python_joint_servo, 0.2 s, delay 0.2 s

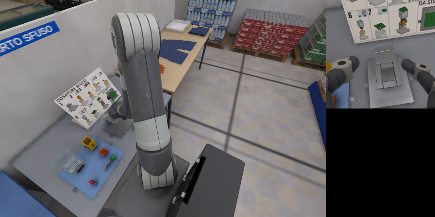R joints 50 26 18 143 132 43 -91, 545 -167 220, 78 2 -62, -7 -99 -12, 70, tips 0 -47 176, 30 124 157, 0 45 178, -30 124 157. Torso joints 852. Camera -21 92 908, 32 -53 -79, -85 -52 0
arm.servo_j([0.874, 0.448, 0.316, 2.501, 2.306, 0.756, -1.596])
arm.gripper.move(0.070)
arm.move_thumb(0.000, -0.047, 0.176)
arm.move_index(0.030, 0.124, 0.157)
arm.move_middle(0.000, 0.045, 0.178)
arm.move_ring(-0.030, 0.124, 0.157)
torso.move(0.852)

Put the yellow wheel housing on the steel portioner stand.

arm.servo_j([0.563, 0.501, 0.302, 2.503, 2.663, 0.816, -1.811])
arm.gripper.move(0.071)
arm.move_thumb(0.000, -0.048, 0.176)
arm.move_middle(0.000, 0.046, 0.178)
